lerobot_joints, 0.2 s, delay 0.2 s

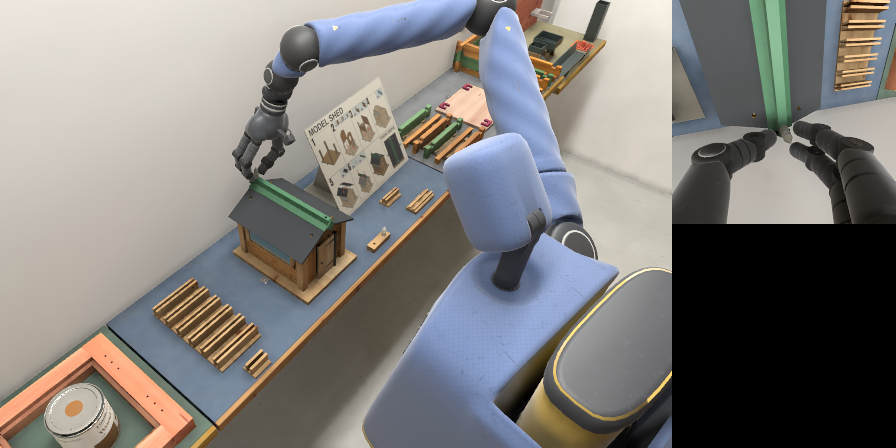R joints 127 28 -109 107 -62 25 83, 749 4 239, 14 26 -95, -4 97 26, 18, tips 0 -21 176, 15 21 178, -15 18 178. Torso joints 507. Base. Camera -148 535 1066, 53 -47 -70, -65 -76 2
{"j1.pos": 127.3, "j2.pos": 28.1, "j3.pos": -108.9, "j4.pos": 106.9, "j5.pos": -62.0, "j6.pos": 24.9, "j7.pos": 83.4, "grip.pos": 12, "thumb_x.pos": 0.0, "thumb_y.pos": -21.1, "thumb_z.pos": 176.4, "index_x.pos": 15.2, "index_y.pos": 20.8, "index_z.pos": 178.1, "middle_x.pos": -15.2, "middle_y.pos": 18.4, "middle_z.pos": 177.5, "t1.pos": 506.8, "forward.pos": 0.0, "left.pos": 0.0, "turn_left.pos": 0.0}

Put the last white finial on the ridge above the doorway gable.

{"j1.pos": 128.3, "j2.pos": 28.0, "j3.pos": -108.2, "j4.pos": 105.9, "j5.pos": -63.1, "j6.pos": 26.5, "j7.pos": 82.9, "grip.pos": 12, "thumb_x.pos": 0.0, "thumb_y.pos": -20.8, "thumb_z.pos": 176.0, "index_x.pos": 15.2, "index_y.pos": 19.9, "index_z.pos": 178.0, "middle_x.pos": -15.2, "middle_y.pos": 19.9, "middle_z.pos": 177.6, "t1.pos": 507.0, "forward.pos": 0.0, "left.pos": 0.0, "turn_left.pos": 0.0}
